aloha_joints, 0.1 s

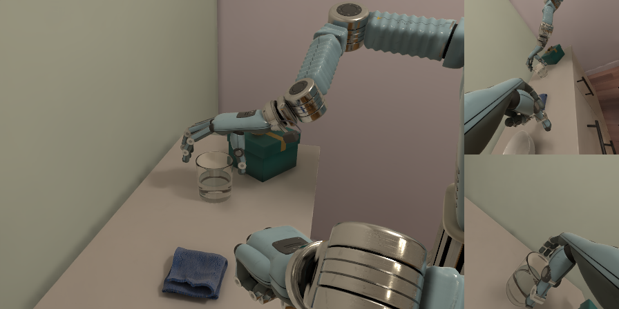R joints 103 27 -94 101 -150 70 -77, 591 147 88, 17 4 -99, 95 25 17, 108, tips 16 26 127, 25 152 128, 6 154 128, -12 154 122, -28 155 104. L joints -21 60 57 98 111 -93 -57, 312 479 122, 0 0 -100, -71 71 0, 15, tips 17 -61 127, 17 -116 127, 7 -71 82, -9 -63 72, -21 -60 63. Torso joints 303. Camera 204 830 513, 40 -79 -46, -89 -45 0
[-0.366, 1.045, 1.003, 1.717, 1.941, -1.626, -0.994, 0.14, 0.017, -0.061, 0.127, 0.017, -0.116, 0.127, 0.007, -0.071, 0.082, -0.009, -0.063, 0.072, -0.021, -0.060, 0.063, 1.805, 0.470, -1.648, 1.771, -2.616, 1.229, -1.339, 1.00, 0.016, 0.026, 0.127, 0.025, 0.152, 0.128, 0.006, 0.154, 0.128, -0.012, 0.154, 0.122, -0.028, 0.155, 0.104, 0.303]

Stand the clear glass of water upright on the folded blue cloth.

[-0.366, 1.045, 1.002, 1.716, 1.941, -1.627, -0.995, 0.12, 0.016, -0.063, 0.127, 0.017, -0.116, 0.127, 0.007, -0.069, 0.081, -0.009, -0.063, 0.071, -0.020, -0.060, 0.063, 1.781, 0.455, -1.664, 1.760, -2.648, 1.226, -1.322, 0.97, 0.016, 0.031, 0.128, 0.025, 0.148, 0.129, 0.006, 0.151, 0.128, -0.012, 0.154, 0.122, -0.028, 0.155, 0.104, 0.303]
